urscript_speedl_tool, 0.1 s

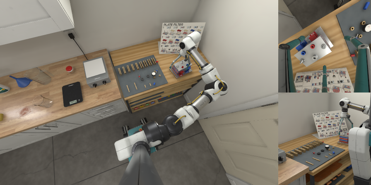R 370 835 606, 0 100 0, -79 0 61, 158, tips 0 -85 200, 74 42 200, -74 43 200. Base. Camera 973, -1 93 36, 100 1 0

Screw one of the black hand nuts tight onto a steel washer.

speedl(in_tool([0.114, 0.140, -0.055, -0.01, 0.01, -1.28]), a=5)
rq_move(51)
set_thumb([0.000, 0.035, -0.005])
set_index([-0.032, -0.022, -0.005])
set_middle([0.036, -0.019, -0.005])
set_base([0.000, 0.000, 0.00])
